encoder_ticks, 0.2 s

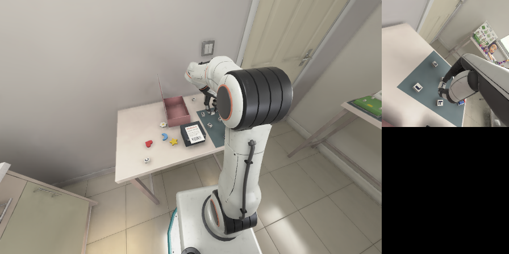R joints -2 14 102 -62 81 70, 587 -103 84, -13 1 -99, 22 -98 -4, 9, tips 21 45 176, 22 86 178, 10 64 89, -14 61 80, -31 59 73. Torso joints 430. Base. Camera 18 143 633, 64 -12 -76, -18 -98 0
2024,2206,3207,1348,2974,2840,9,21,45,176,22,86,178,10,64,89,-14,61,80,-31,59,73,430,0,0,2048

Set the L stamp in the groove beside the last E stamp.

2043,2199,3225,1330,3081,2908,0,22,54,174,23,78,176,9,64,89,-15,60,79,-30,59,73,430,0,0,2048
